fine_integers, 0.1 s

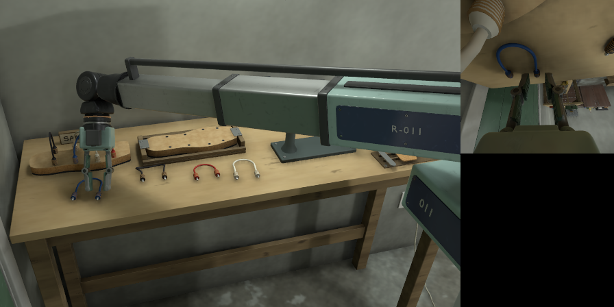R 679 -509 31, 12 55 -83, -98 22 0, 29. Camera 622 396 713, -23 -79 -57, -96 27 2
67875,-50919,3080,-16424,20575,5019,2938

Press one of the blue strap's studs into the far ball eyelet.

67875,-50920,1780,-16335,20638,4989,2938
